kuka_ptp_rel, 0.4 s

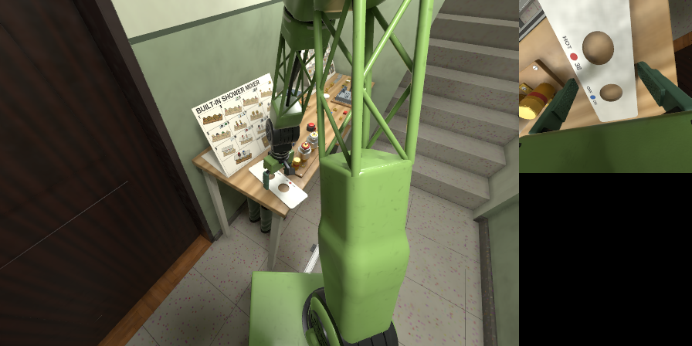R joints -17 26 142 1 12 -25, 523 142 23, 0 0 -100, -66 75 0, 104. Torso joints 573. Camera 18 197 641, 66 2 -76, 3 -100 0

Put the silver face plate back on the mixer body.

PTP_REL {A1 -0.03, A2 0.87, A3 0.38, A4 0.07, A5 -1.23, A6 -0.04}
